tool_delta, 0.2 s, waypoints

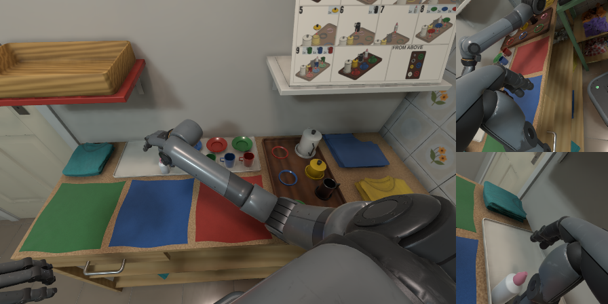R -252 548 476, -21 97 12, -83 -24 51, 96, tips 17 -13 122, 29 106 123, 6 107 125, -13 40 66. L -370 422 21, 0 100 0, -79 0 -61, 96, tips 17 13 122, 29 -106 123, 6 -107 125, -18 -107 121. Base. Head -28 48. Camera 659, 0 74 67, 100 0 0

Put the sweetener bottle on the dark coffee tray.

R500500503500500500490t500510502i499490502m500489499r500500500 L500500500t500500500 B500500500 E501500
